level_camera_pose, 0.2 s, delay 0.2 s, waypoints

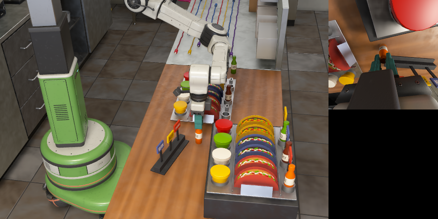R 93 1004 1338, 0 100 0, -20 0 -98, 17. Base. Camera 1917, -2 57 82, 100 4 0
R523751585500600500480500402017 B500500500

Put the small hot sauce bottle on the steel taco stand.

R523749585500600500480500402014
